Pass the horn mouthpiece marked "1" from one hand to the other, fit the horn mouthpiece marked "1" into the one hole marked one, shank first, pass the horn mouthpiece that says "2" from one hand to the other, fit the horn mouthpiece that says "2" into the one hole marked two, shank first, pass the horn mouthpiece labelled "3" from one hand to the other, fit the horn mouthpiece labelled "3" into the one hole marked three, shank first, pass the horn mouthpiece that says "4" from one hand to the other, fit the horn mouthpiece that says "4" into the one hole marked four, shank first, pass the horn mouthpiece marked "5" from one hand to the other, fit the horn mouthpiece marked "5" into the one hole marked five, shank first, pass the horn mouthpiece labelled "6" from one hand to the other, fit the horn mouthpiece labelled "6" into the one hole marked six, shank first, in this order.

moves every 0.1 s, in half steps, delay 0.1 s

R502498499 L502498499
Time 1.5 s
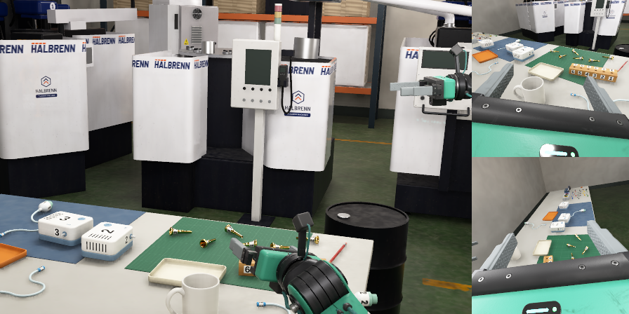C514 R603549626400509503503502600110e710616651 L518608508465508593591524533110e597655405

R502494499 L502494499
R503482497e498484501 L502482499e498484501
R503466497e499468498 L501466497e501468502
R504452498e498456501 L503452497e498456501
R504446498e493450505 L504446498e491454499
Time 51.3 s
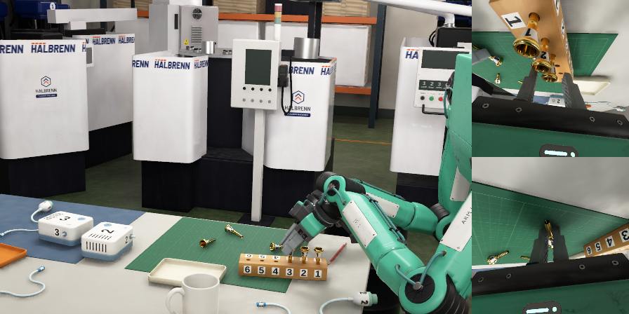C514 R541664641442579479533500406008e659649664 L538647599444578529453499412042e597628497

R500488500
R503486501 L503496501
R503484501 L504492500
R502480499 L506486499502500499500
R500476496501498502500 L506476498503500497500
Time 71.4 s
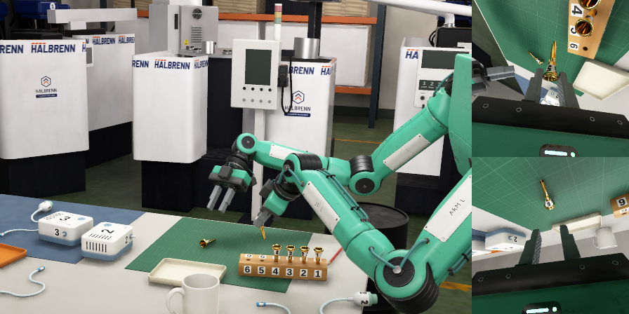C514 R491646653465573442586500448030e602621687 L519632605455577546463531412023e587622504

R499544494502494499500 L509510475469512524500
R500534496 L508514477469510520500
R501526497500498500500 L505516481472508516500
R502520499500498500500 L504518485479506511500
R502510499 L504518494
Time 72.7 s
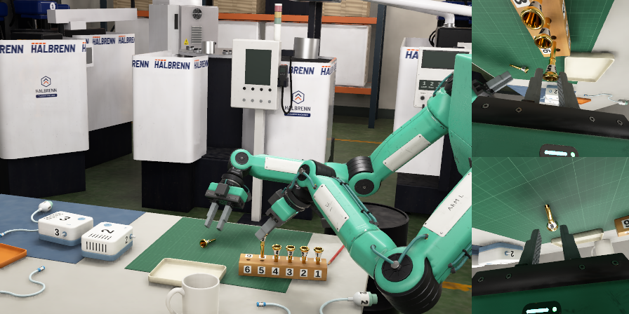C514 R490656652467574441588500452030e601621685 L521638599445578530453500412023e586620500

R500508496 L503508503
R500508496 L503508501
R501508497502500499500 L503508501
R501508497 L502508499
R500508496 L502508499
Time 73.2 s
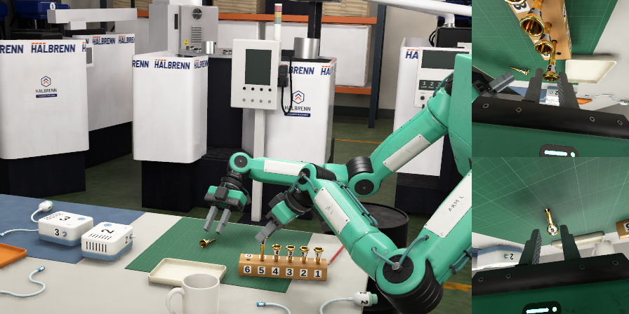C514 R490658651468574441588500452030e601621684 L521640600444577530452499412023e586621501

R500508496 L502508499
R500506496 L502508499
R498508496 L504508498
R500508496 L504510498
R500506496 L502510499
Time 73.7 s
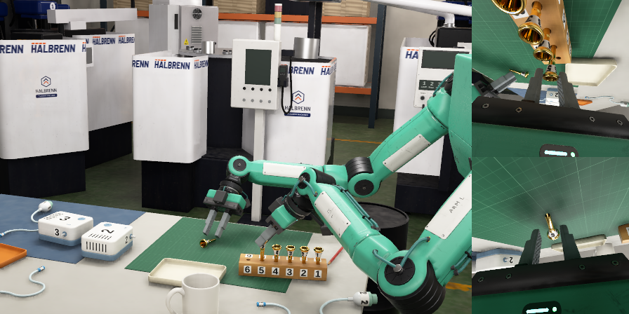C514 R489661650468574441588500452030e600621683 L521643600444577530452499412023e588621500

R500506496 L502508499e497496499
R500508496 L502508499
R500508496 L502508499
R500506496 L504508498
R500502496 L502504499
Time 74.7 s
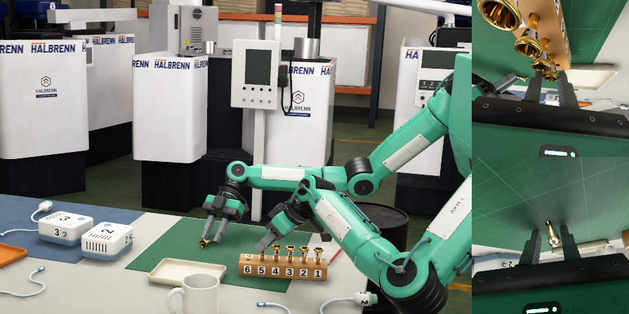C514 R488664649467574441588500452029e599621681 L521647600444577530452499412023e588622500

hold
hold
hold
R503496501 L502498499500500500519
R503494501
R502492499
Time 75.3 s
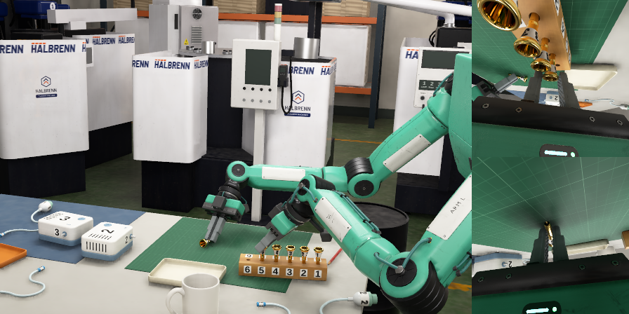C514 R489664649467574441588501452008e600621681 L521647600444577530452499412036e588622500

R502488499
R502482499
R502478499
R502472499 L506492498
R504464498 L507482497
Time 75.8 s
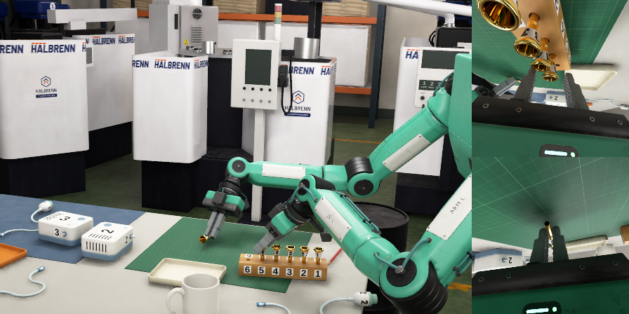C514 R488660649467574441588501452008e600621682 L521646600444577530452499412042e588622500

R507458495498502501500 L507472495507496497500
R510458489 L506468493515494494500
R518464477498502501500 L501472491523490488500
R526472465497502499500 L497478493530486483500
R531480461497504499500e519522483 L496484495531486480500
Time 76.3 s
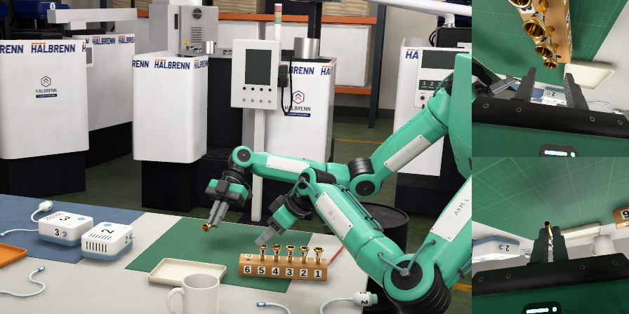C514 R491651645466573441587501450008e601622683 L522640598447577537458514410042e589622498

R531480461498504501500 L496486495530486478500
R533482460 L496484495529486477500
R530482459498502501500 L496484495526486476500
R530484459498502501500 L493486494526488474500
R530484459498502501500 L493486494525488472500
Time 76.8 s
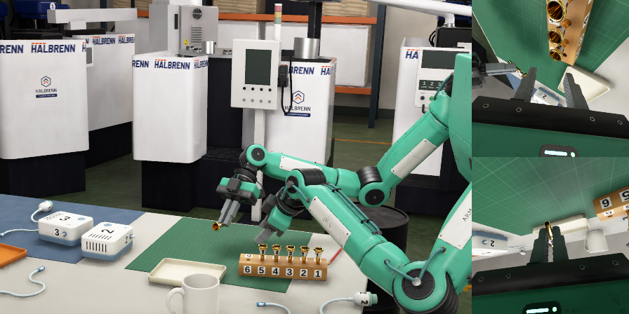C514 R499646634464572441585500447008e608629680 L520636597460575552478547415042e593624496

R533484460498504501500 L495486493522486471500
R533484460 L496486495521486469500
R531484461498502501500 L495488493519488468500
R531484461498502501500 L493488494516488467500
R531484461498504501500 L492488492516488467500
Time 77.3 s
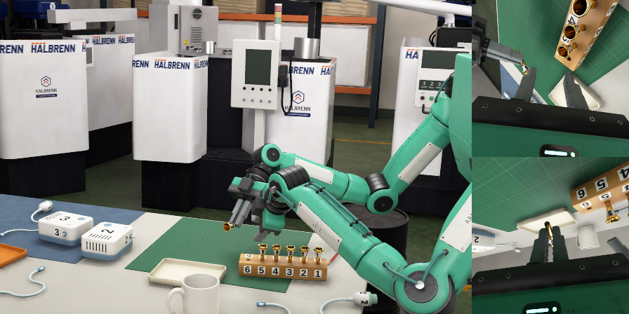C514 R506643624462572442584500445008e612632677 L518634595473574561501564423042e593625498

R530482459 L493488494515488465500
R531484461498502501500 L495488493513488464500
R531484461498502501500 L493486494511490465500
R530486463498502501500 L492488492508490464500
R526486465498502501500 L494488492506490463500
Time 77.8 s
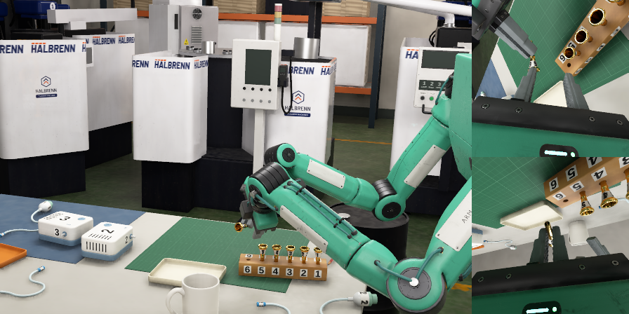C514 R515639612459571442582500443008e617636672 L515630593492572569534567434042e589624502

R522488471498502501500 L495488493504490463500
R520488476498502501500 L493488494502490464500
R518492481 L493490494500490465500
R513492486 L494492496499490468500
R509494490500502500500 L497500503499494478500
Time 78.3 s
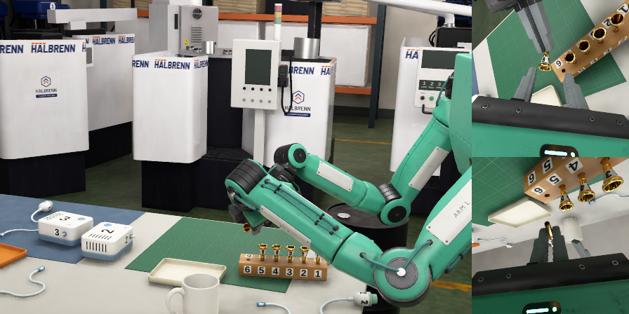C514 R519637606458570442581500442008e619638670 L514628592507571570558554439042e585621506

R507496495 L499506509500498489500
R506498498
hold
hold
L503498501
hold
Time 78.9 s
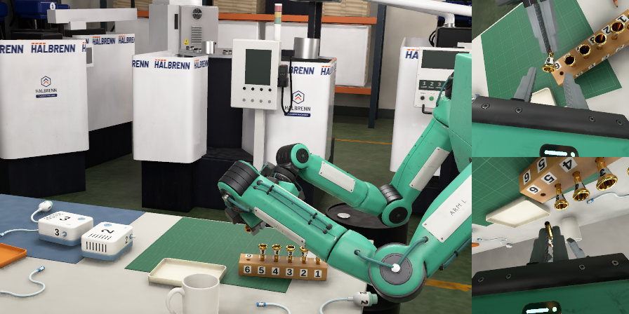C514 R520636605458570442581500441008e620638669 L513629593512570570563549441042e583620509

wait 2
L503498503
R502496504
hold
R503498501
hold
L502500504
L502506510499498498500
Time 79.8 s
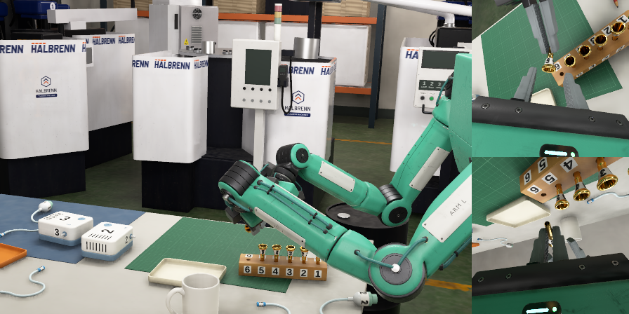C514 R520636606458570442581500441008e620638669 L513629593512570570563549441042e583620509

L503512518
L503518523
L505518522
L504512515
L504504509
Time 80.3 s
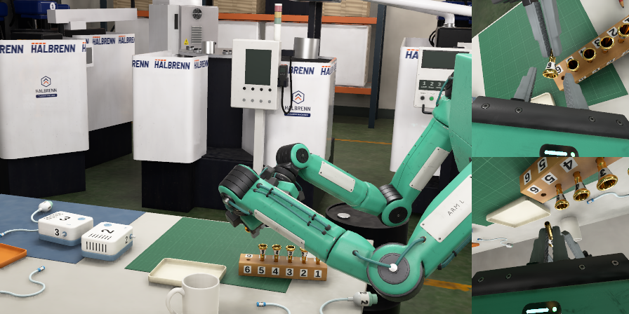C514 R520636606458570442581500441008e620638669 L513633598512570570564549441042e583621512

hold
hold
L502498499500500500460
L502498499500500500460
L502498499500500500461
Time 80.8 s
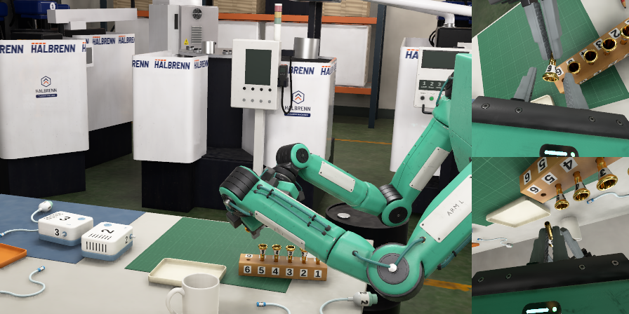C514 R520636606458570442581500441008e620638669 L514634599512570570564549441028e583621512

hold
hold
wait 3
R503498501500500500522
hold
hold
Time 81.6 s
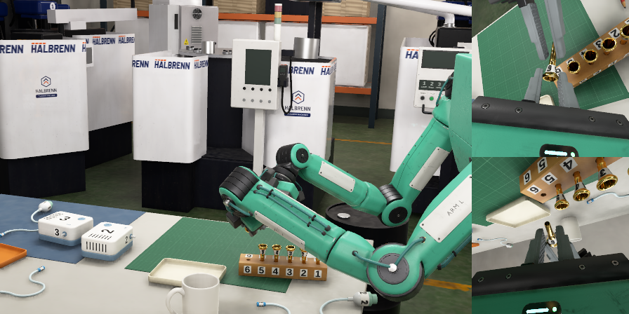C514 R520636606458570442581500441028e620638669 L513634599512570570564548441023e583621512

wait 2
R503496501
R503494503 L503498501499500503500
R504492505 L503498501501500506500
R508490508 L503498501502504514500
R508488509 L501498502501506522500
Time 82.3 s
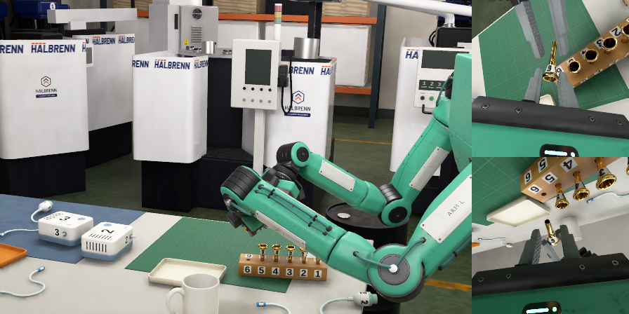C514 R520635606458570442581500441030e620638669 L513634599510570570563551441023e584622512

R510486513e503502501 L500496504499508529500
R511486515 L500496504500508535500
R512486517 L502496504499510538500e511504480
R511486521 L502496504497510538500
R510486524 L499496503494512537500
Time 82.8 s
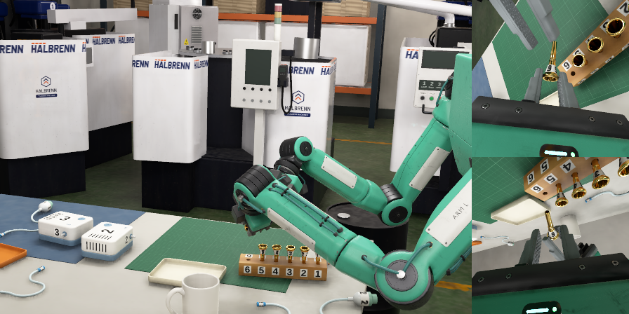C514 R523632611458570442581500441030e621638672 L513633600492572569537566435023e587623507

R510488524 L501496502492512536500
R509488522 L502496504490510537500
R511488521 L502496504487510536500
R512486523 L502498504485512535500
R510488524 L501496502485512535500
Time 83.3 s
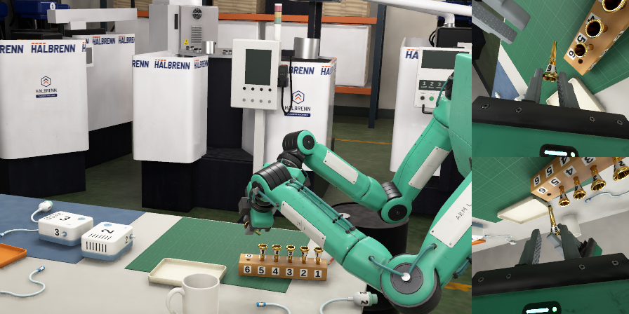C514 R525629616458570442581500441030e622638675 L513633600477573564510567427023e588624504

R510490524 L503498501484512533500
R509488522 L503498501481512532500
R509488522 L501498502479512531500
R508488525 L501498502478512529500
R510490524 L503500501475514528500
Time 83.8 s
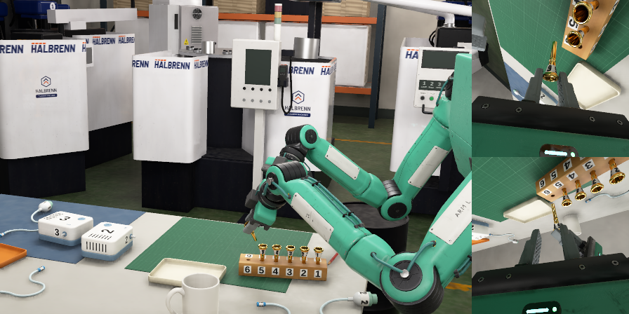C514 R527626623458570442581500441030e624637680 L512633601460575553481550416023e587622501

R510488524 L502500499475514528500
R510488524 L502502499474512526500
R509488522 L502504499472512525500
R508490518500500500540 L502502499470514522500
R507492517500500500540 L501504497469514520500
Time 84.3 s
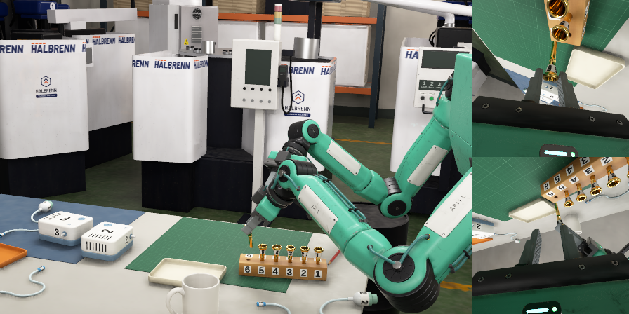C514 R529624629458570442581499441030e625637684 L512634601449576541463524410023e585619501

R506492515500500500540 L501506497470512517500
R505492511500500500540e500500500 L501510497476510515500
R506494508501500502535 L501512497484508509500
L501512497
R503498501500500500500 L502508499
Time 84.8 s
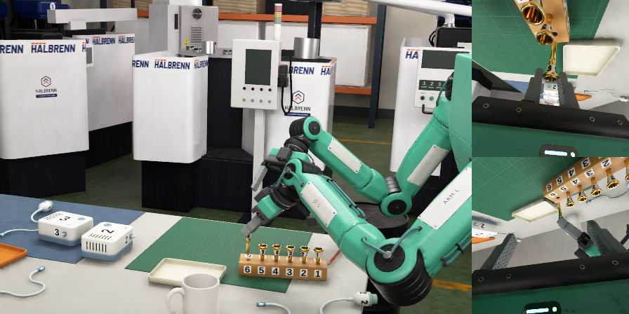C514 R530622632457570442581500441110e626637685 L512637600443576530453500412023e582616502

hold
hold
hold
L504500500
L505504502
L505508502
